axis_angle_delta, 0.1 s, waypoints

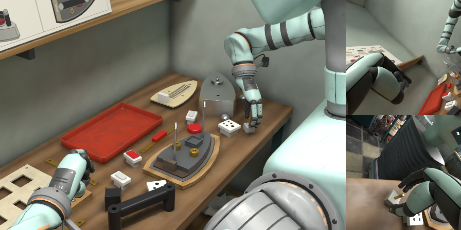R 404 -423 35, 0 1 -100, -72 69 0, 38, tips 13 14 105, 20 64 105, 5 65 106. L 451 130 166, 34 -78 -53, -20 49 -85, 0, tips 18 -37 67, 15 -39 104, 5 -37 62. Base. Camera -43 596 650, 50 -72 -49, -82 -58 3

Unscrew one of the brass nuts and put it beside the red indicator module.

right position: 0.0 0.2 4.6; rotation: 0.47 0.88 0.01 0.1; gripper: 3.9; thumb: 0.0 -0.1 0.0; index: 0.0 0.0 0.0; middle: 0.0 0.0 0.0
left position: 0.0 0.0 0.0; rotation: 0.85 0.52 -0.09 0.4; thumb: 0.0 0.0 0.0; index: 0.0 -0.1 0.1; middle: 0.0 0.0 0.0
